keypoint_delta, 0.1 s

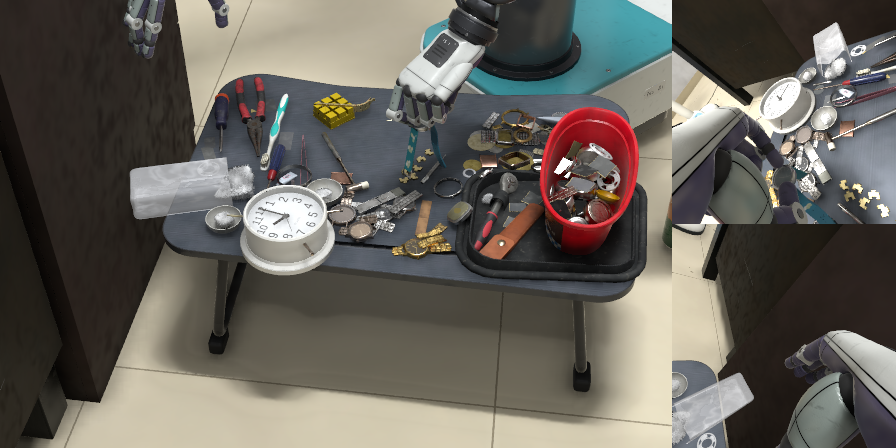R -228 752 1186, 0 100 0, -81 0 -58, 93, tips 15 -10 122, 21 103 119, 4 105 123, -13 105 119, -28 101 98. L 83 873 1135, -1 100 -1, 83 1 56, 1, tips 18 -33 104, 18 -65 105, 7 -32 70, -8 -28 64, -17 -31 57. Camera 984, -3 68 73, 100 4 0

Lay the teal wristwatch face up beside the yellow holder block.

R500500500 L514499554496500497503500504t501488494i502512494m500501501r500500498l500500501
